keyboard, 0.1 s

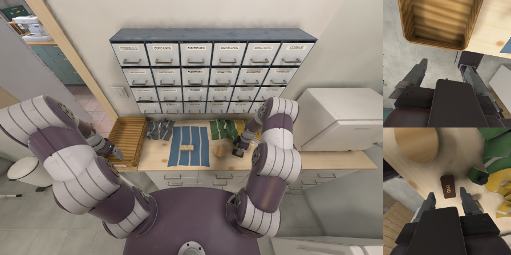R 319 753 416, -1 100 -1, 36 1 93, 62. L -432 636 304, 0 100 0, 100 0 0, 94. Base. Head 0 52. Camera 831, 0 78 62, 100 0 0

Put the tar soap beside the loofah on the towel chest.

R> d3 f2
